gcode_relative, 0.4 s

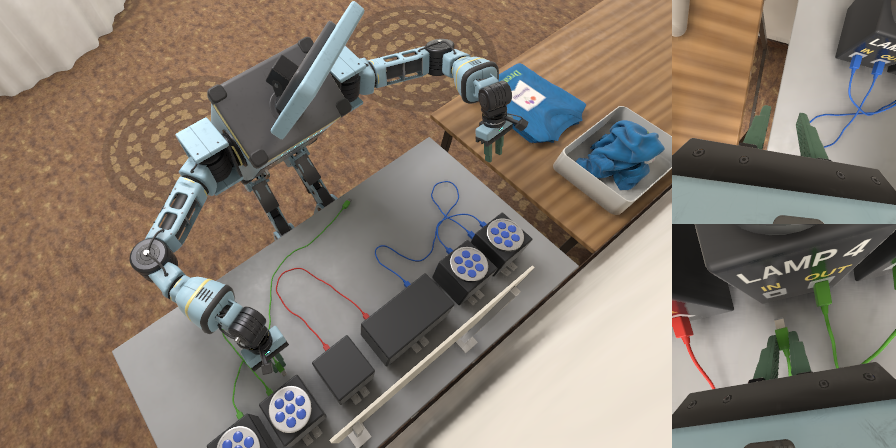R 634 -426 55, 37 0 -93, 0 -100 0, 15. L 548 486 162, 34 0 -94, 0 -100 0, 36. Base. Camera 917 -373 1233, -40 26 -88, 61 79 -4

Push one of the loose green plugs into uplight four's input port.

T1 G91 G1 X20.4 Y-0.8 Z1.3 A0.0 B0.0 C-0.5 S0.0
